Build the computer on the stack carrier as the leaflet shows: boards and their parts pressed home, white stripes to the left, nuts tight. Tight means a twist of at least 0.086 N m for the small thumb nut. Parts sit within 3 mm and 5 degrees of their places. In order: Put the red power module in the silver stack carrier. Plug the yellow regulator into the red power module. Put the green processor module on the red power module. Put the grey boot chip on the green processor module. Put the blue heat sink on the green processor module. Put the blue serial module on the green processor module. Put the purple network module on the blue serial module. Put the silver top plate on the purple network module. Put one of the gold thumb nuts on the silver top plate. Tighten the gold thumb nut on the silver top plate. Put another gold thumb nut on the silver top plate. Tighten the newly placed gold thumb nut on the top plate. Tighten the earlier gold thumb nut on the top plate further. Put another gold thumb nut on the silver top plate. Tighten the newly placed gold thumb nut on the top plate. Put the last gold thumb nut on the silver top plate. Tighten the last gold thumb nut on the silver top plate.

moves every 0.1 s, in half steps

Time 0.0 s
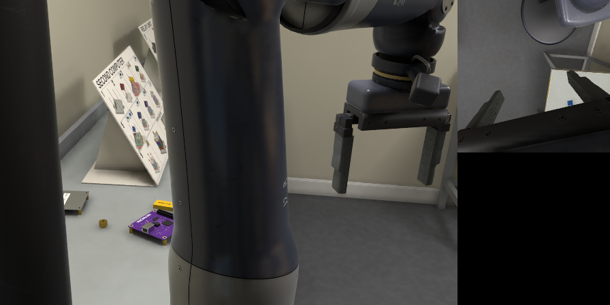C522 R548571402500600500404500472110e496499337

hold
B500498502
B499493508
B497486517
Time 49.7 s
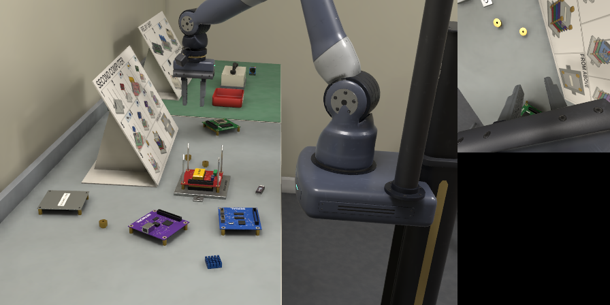C522 R477616623500600500400500507038e538510589

B505476500
B503486500
hold
hold
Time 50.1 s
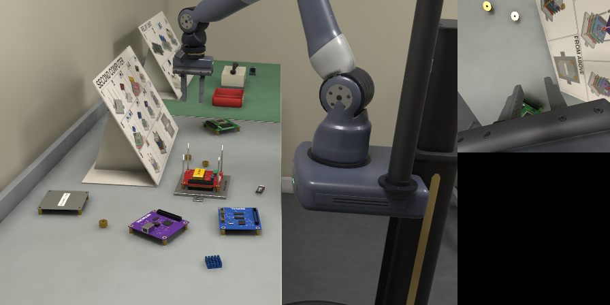C522 R476616630500600500400500507038e537510596

hold
hold
hold
R506504508500496500540
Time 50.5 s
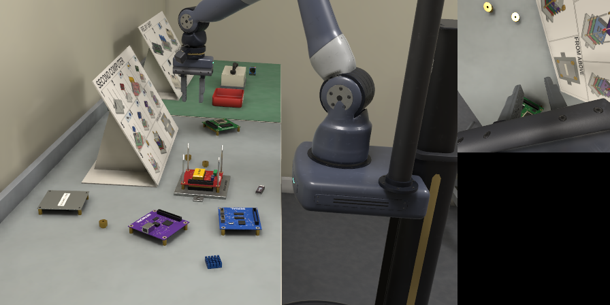C522 R476616630500600500400500507038e537510596

R513510520500490500540
R526522538500480500540
R535532554500470500540
R542538569500464500540
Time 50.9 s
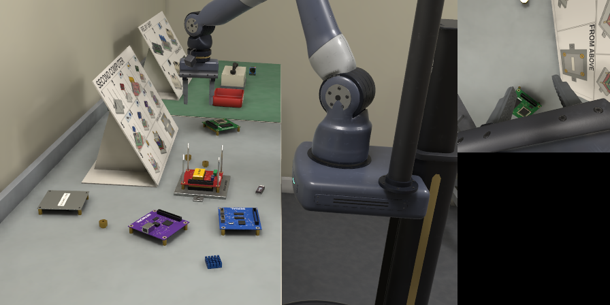C522 R481621638500600500400500492068e537511601

R546542573500462500540
R548544577500460500533
R550544578500458500500
R543540570500462500500
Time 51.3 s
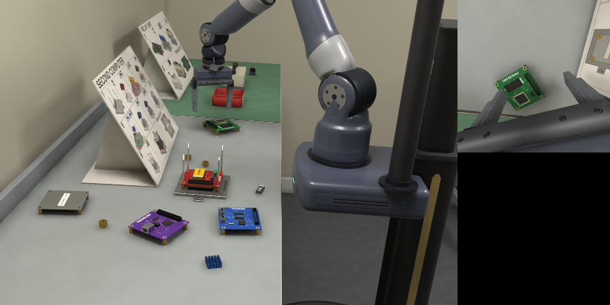C522 R491630654500600500407500463104e537516612

R539534561500466500500
R527524543502476499500
R517514525502486499500
R509506511
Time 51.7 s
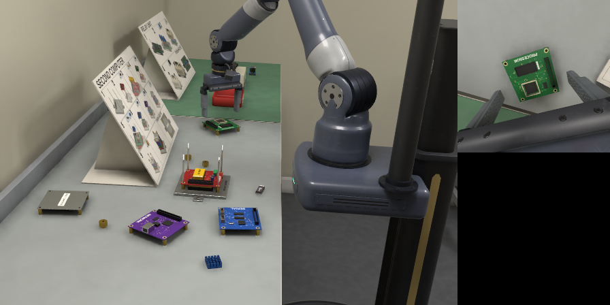C522 R497637665500600500416500446110e537520619

hold
hold
hold
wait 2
R499498498
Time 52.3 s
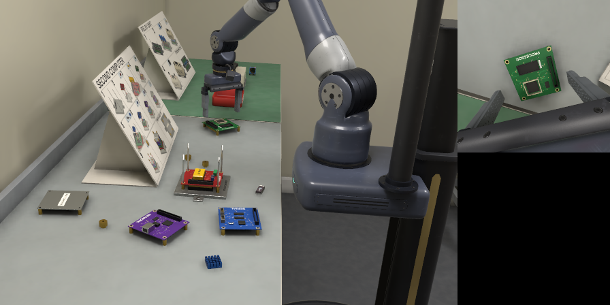C522 R498637665500600500416500446110e537520619

hold
R500498497
hold
hold
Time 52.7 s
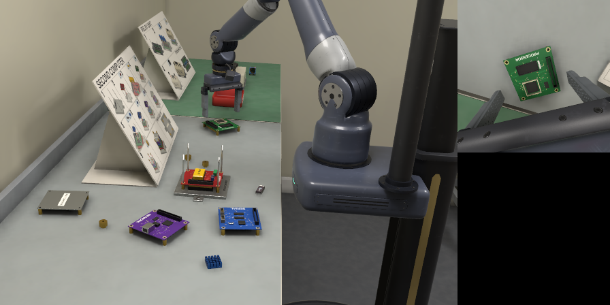C522 R497637665500600500416500446110e537520619

R502508499
R500520497
R500534497
R502542496500498500500
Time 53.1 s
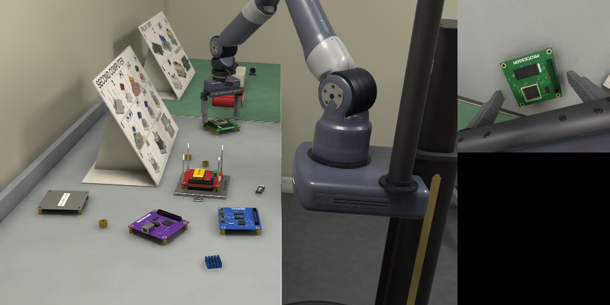C522 R497641664501600500416500446110e536522621

R503536497
R502526499
R502512499
R502502499
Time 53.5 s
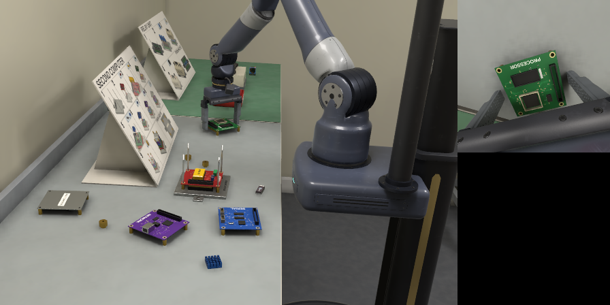C522 R498647664501600500416500445110e534525623

hold
R500498500501500502469
R500500500
R502500499
hold
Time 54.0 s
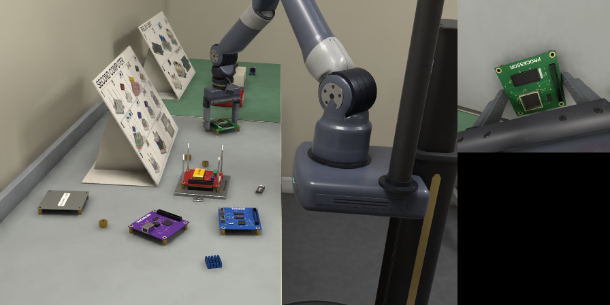C522 R497647664500600500416500445090e534524623

hold
hold
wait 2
R500484497
R500468490500498500500
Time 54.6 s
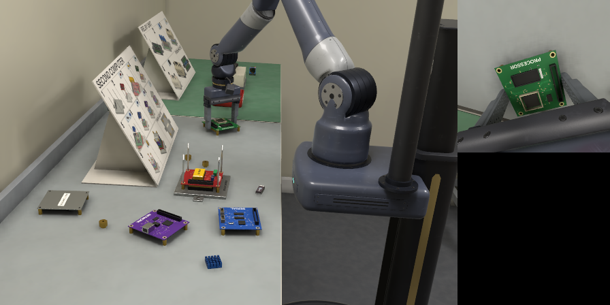C522 R497646664500600500416500445089e534524622

R497456464500492500500
R493448434500484500500
R490446411500478500500
R490448401499476498500
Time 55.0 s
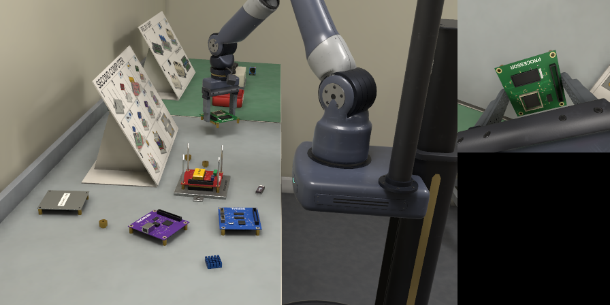C522 R496635651500600501423500436089e538515611

R490450398497476500500
R489448396498476501500
R489448396500474500500
R489450396499474498500
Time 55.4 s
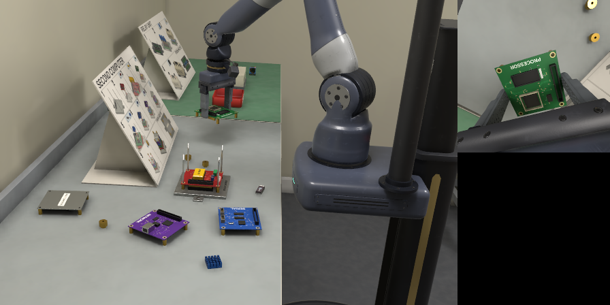C522 R494624629500600501437501423089e544506595

R489454393497474500500
R489464393498474501500
R487478388498474501500
R487492388497474500500
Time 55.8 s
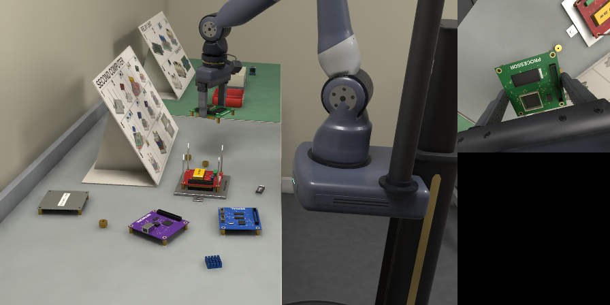C522 R491617605500600501453500412089e551502583

R487500385499472498500
R487504388500472500500
R486508386498472501500
R486508386497472500500
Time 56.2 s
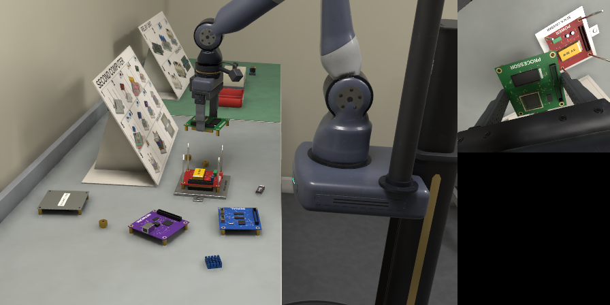C522 R489617579500600501473501404089e550502576

R489506393497474500500
R489506403497478500500
R491504431498484501500
R493504457500490500500
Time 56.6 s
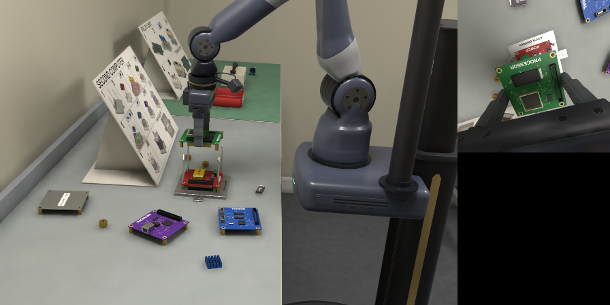C522 R486619559500600500490500401089e547503570

R498502481
R499500496497498500500
hold
R501498502500500500500
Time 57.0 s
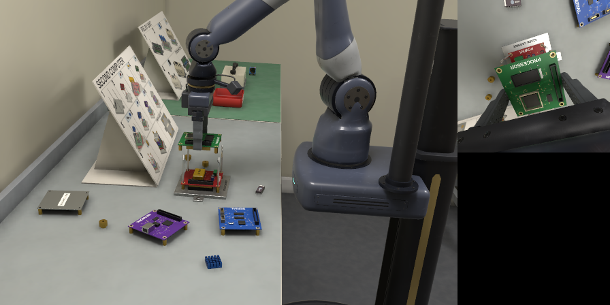C522 R486619556500600499492499400089e546503569

hold
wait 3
R500500503
R501500504
hold
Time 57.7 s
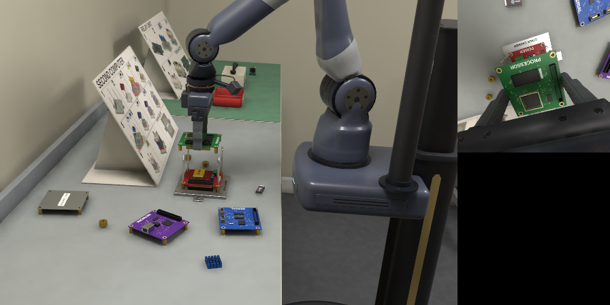C522 R486619557500600500492500400089e546503569

hold
hold
R508504501
R515508503
R512510503
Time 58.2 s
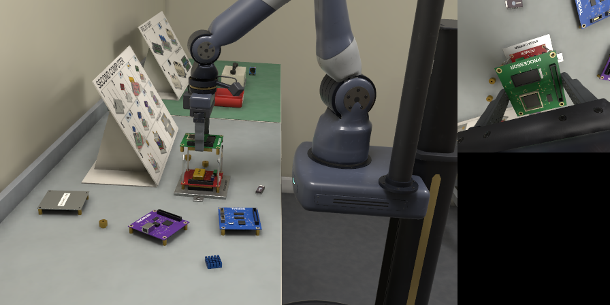C522 R488620557500600500492500400089e547503569

R504508502
R501508502
R501508502
R501508502
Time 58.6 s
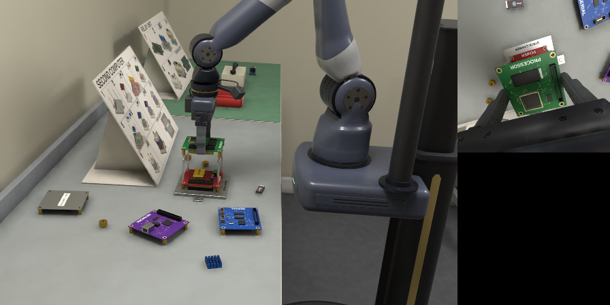C522 R488622557500600500492500400089e545503569

R501508502
hold
hold
hold
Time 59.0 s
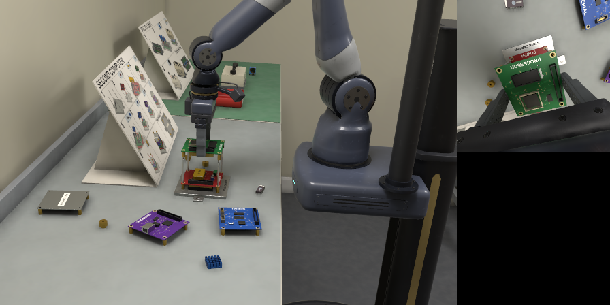C522 R488624557500600500492500400089e544504569

R501508502
R501520502
R500540500
R500554500
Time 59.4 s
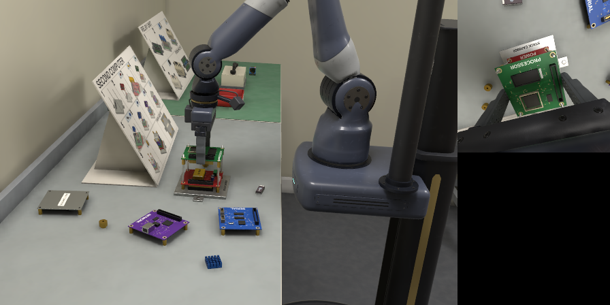C522 R488630557501600500492500400089e541505568

R501558502
R501550502
R501536502
R503524500
